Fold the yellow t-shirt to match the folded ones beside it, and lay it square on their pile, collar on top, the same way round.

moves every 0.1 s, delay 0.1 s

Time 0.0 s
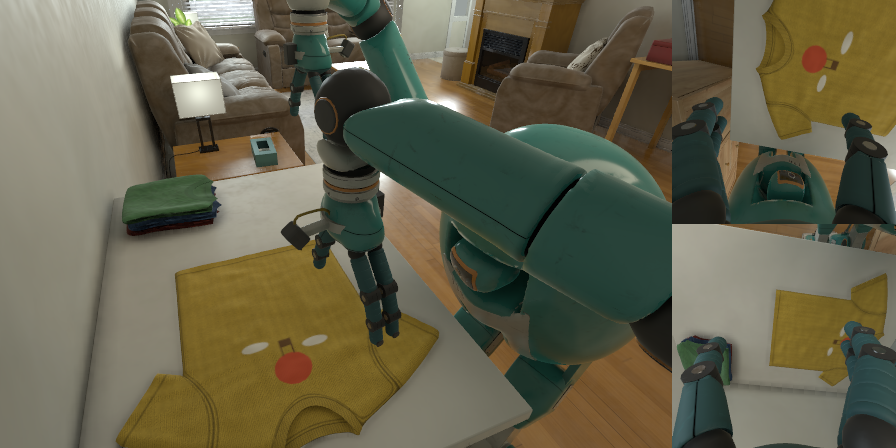C534 R490560430500600500554500416126t500425646i512574647m488574647e518526494 L505585344500600500446500584126t500575645i512426647m488426647e558540293

hold
B500497497
B499491489
B498483478
B497476469
B496471463
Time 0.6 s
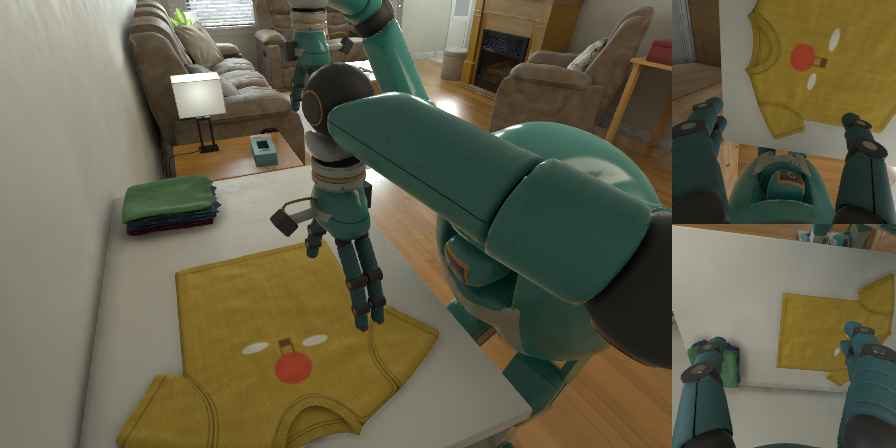C534 R489559438499600500550501413126t500425646i512574647m488574647e519526500 L501585352500600500450499586126t500575645i512426647m488426647e553540297

B496470462
B497473465
B498478471
B498485480
B499493491
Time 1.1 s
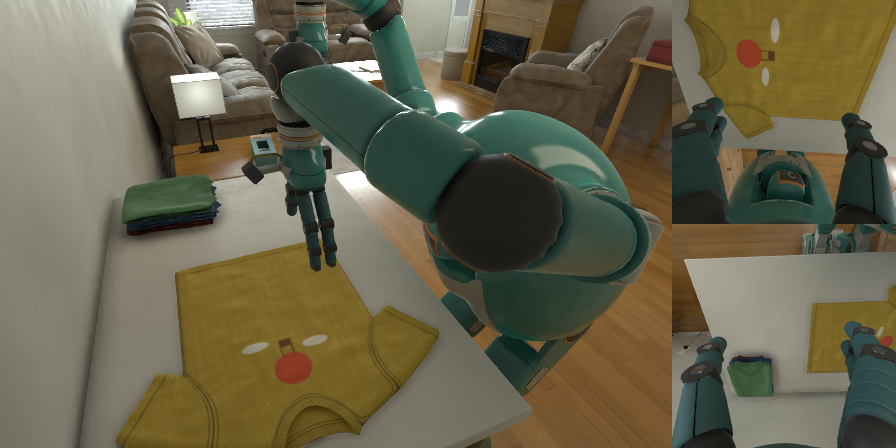C534 R488560466500600500539500408126t500425646i512574647m488574647e526526523 L489585378500600500461500592126t500575645i512426647m488426647e533540317

hold
hold
hold
hold
hold
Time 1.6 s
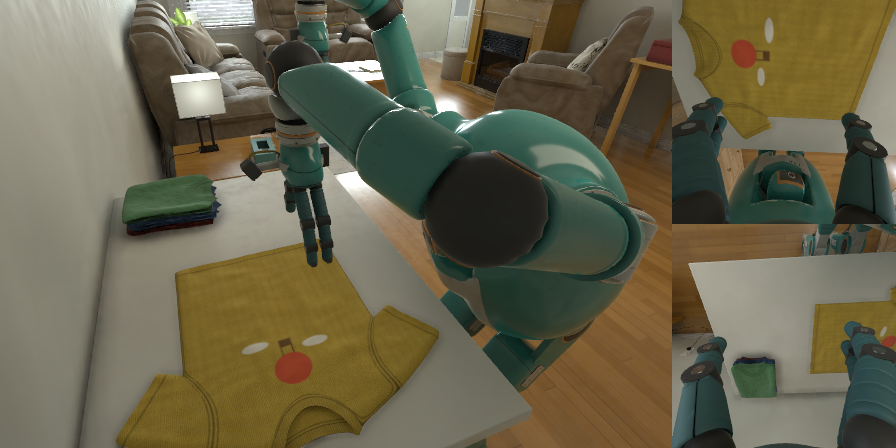C534 R488560467500600500538500407126t500425646i512574647m488574647e528526525 L488585379500600500462500592126t500575645i512426647m488426647e531540320

hold
hold
L499500495500497500500t500492500i500508500m500508500
L498500490500494500500t500488500i500512500m500512500
L497501486500492500500t500489500i500511500m500511500
L497502484500491500500t500491500i500511500m500511500
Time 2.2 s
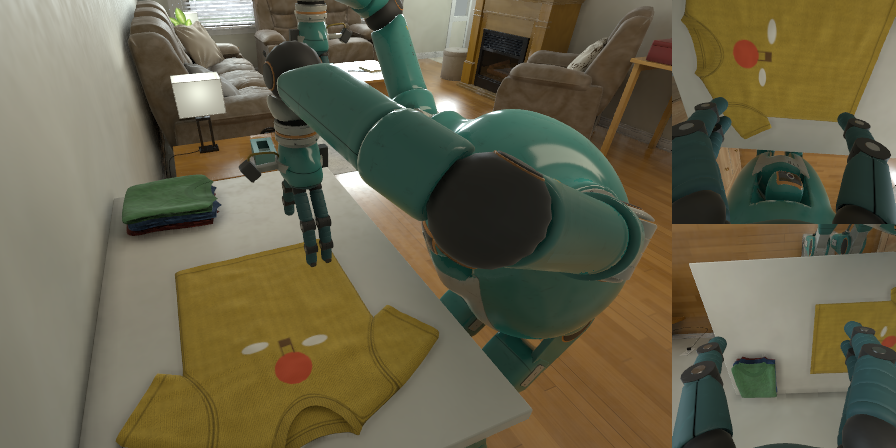C534 R488560467500600500538500407126t500425646i512574647m488574647e528526525 L488585377500600500458500591117t500568646i512434647m488434647e532540319

L496502483500490500500t500493500i500511500m500511500
L496502482500489500500t500494500i500511500m500511500
L496502480500488500500t500494500i500511500m500511500
L496503479500487500500t500494500i500511500m500511500
L495504478500486500500t500493500i500511500m500511500
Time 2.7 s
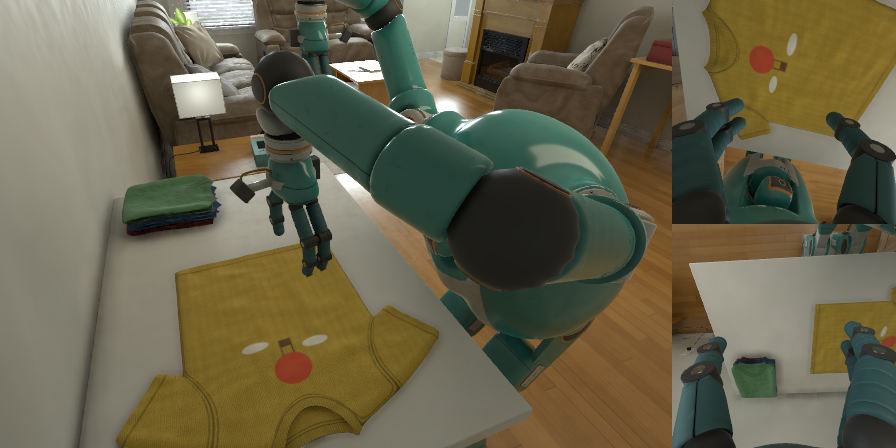C534 R488560467500600500538500407126t500425646i512574647m488574647e528526525 L486586367500600500439500579086t500555646i512451647m488451647e536542312

L495505478500485500500t500492500i500511500m500511500
L495506478499485500500t500491500i500512500m500512500
L495507478499484500500t500491500i500506500m500506500
L494507477500483500500t500491500i500505500m500505500
L494508477500483500500t500491500i500504500m500504500
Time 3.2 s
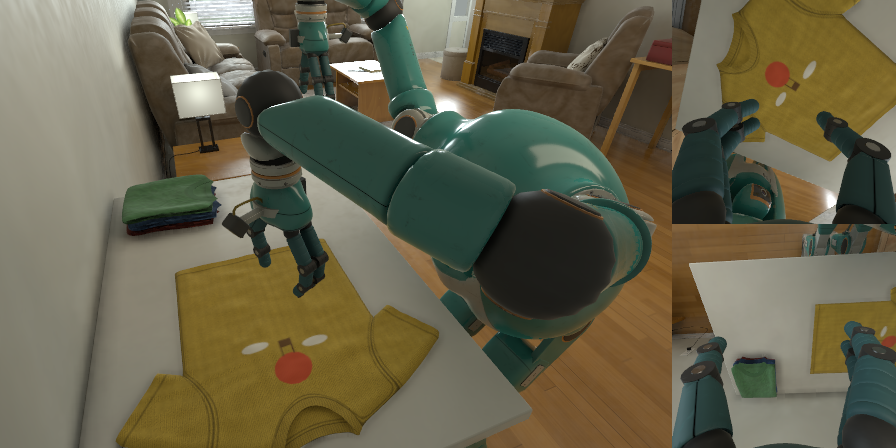C534 R488560467500600500538500407126t500425646i512574647m488574647e528526525 L483589356500600500421500561061t500544646i512466647m488466647e539543308

L494509478500483500500t500497500i500501500m500501500e507501493
L494510479500483500500t500494499i500507499m500507499
L495510480500483500500t500496500i500502500m500502500
L495511480499482500500t500497500i500501500m500501500
L494511481499482500500t500492499i500504499m500504499
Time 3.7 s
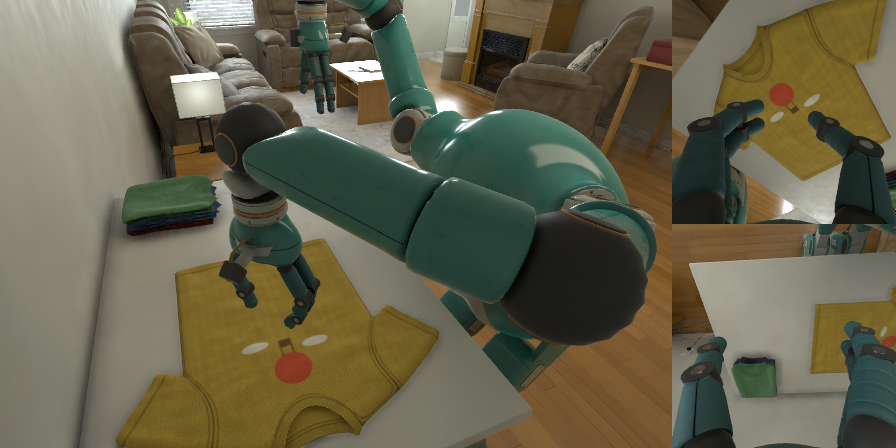C534 R488560467500600500538500407126t500425646i512574647m488574647e528526525 L480594344500600501405500533047t500535646i512471647m488471647e542545304

L494511483500483500500t500498500i500499500m500499500
L494511484500483500500t500499500
L494511485500483500500
L494511486500486501500
L495512487500489501500
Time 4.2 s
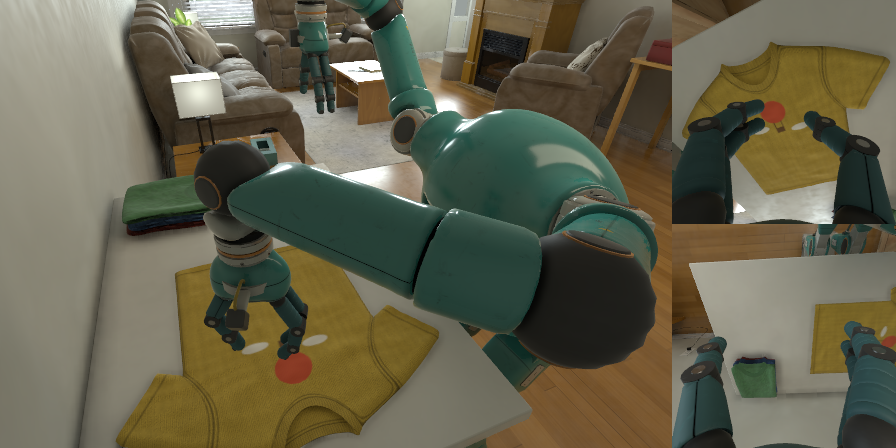C534 R488560467500600500538500407126t500425646i512574647m488574647e528526525 L477600335500600500400500500044t500531646i512470647m488470647e543548302

L495514488500490500500
L495515489500491500500
L495515490499492500500
L496516490499493500500
L496516491500493500500
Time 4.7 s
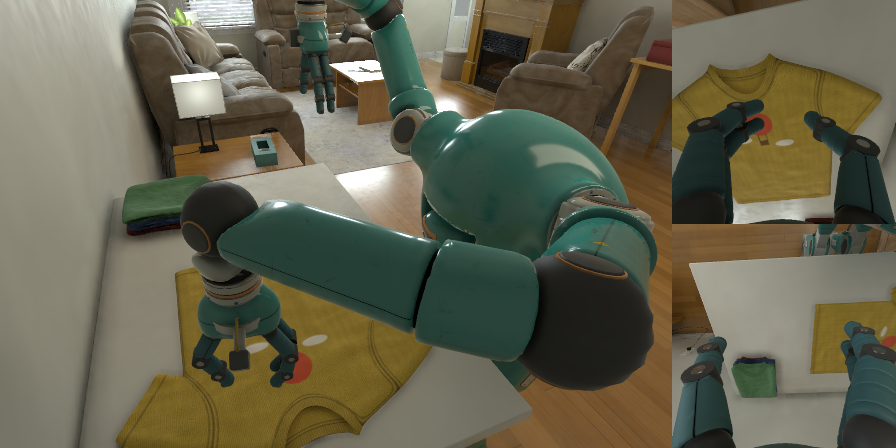C534 R488560467500600500538500407126t500425646i512574647m488574647e528526525 L474607328500600500402500481044t500531646i512470647m488470647e543552300

L496515492500493500500
L497515494500493500500
L497514495500494500500e498504500
L497513495500495500500e499503500
L497511496500495500500e499503500
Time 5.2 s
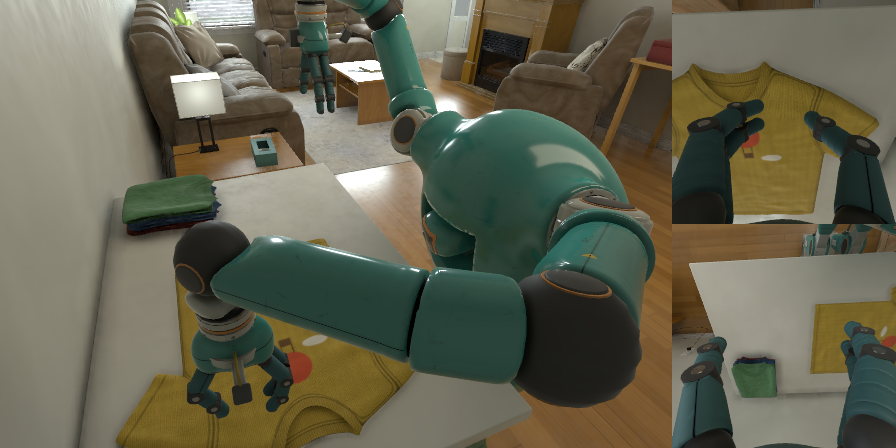C534 R488560467500600500538500407126t500425646i512574647m488574647e528526525 L472616324500600500405500469044t500531646i512470647m488470647e542555300

L497510497500495501500
L498509497500496500500
L500506498500498500500
hold
hold
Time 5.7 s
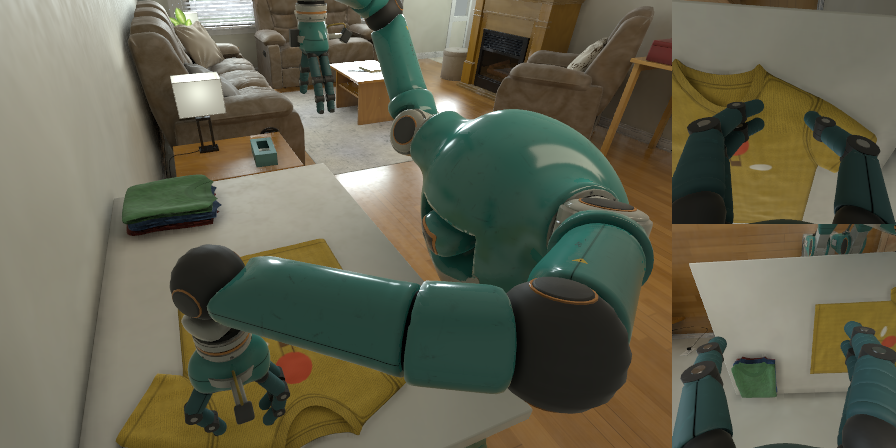C534 R488560467500600500538500407126t500425646i512574647m488574647e528526525 L471621323500600500408500462044t500531646i512470647m488470647e542557300

hold
hold
R498501501499499500500
R494501503497499500500
R490502506495498500500e496509508
R486504508494497500500e494512510
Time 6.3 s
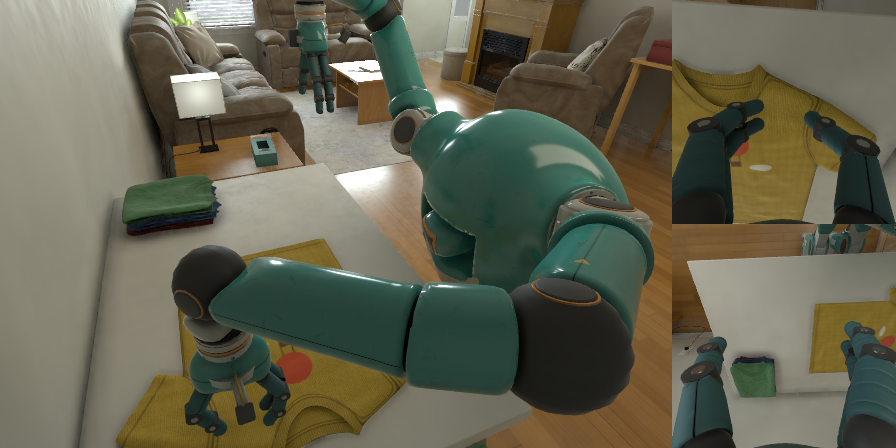C534 R487560467500600498539498408126t500425646i512574647m488574647e527527526 L471621322500600500408500462044t500531646i512470647m488470647e542557299

R483507508492495500500e491516512
R479509508491494500500e487520513
R475512508490493500500e484524513 L499500500
R472516507489492499500
R470521504489490499500
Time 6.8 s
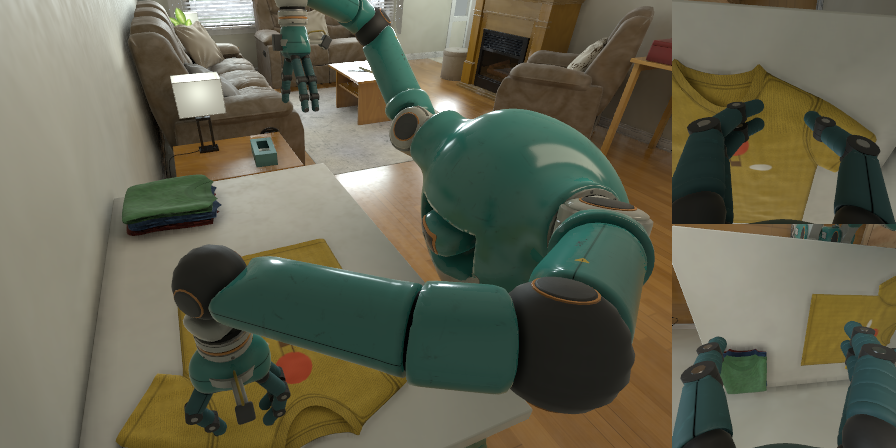C534 R475565472502598480548482414126t500425646i512574647m488574647e518540534 L471621322500600500408500462044t500531646i512470647m488470647e542557300

R468524499490488500500e473531506
R468528492490486501500e469533502
R468531486491485501500e466532497
R468534479493483502500e464529490
R470535472494481502500e462526484
